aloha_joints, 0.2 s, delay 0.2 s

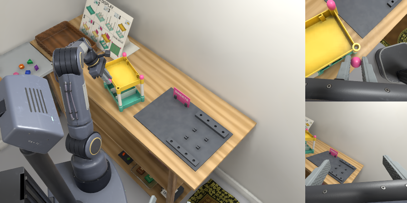R joints 6 -31 -19 139 67 65 39, 300 -157 447, 60 80 -7, 74 -52 43, 110. L joints 48 5 -33 98 28 66 65, 214 563 252, 41 -16 -90, -35 -94 1, 21. Torso joints 582. Base. Camera 174 -429 1327, 16 59 -79, 97 -26 0
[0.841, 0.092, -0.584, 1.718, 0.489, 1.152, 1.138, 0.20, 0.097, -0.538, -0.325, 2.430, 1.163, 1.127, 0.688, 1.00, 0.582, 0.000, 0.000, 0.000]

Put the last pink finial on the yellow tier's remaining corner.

[0.837, 0.111, -0.579, 1.732, 0.501, 1.121, 1.135, 0.00, 0.097, -0.538, -0.325, 2.430, 1.163, 1.126, 0.688, 1.00, 0.582, 0.000, 0.000, 0.000]
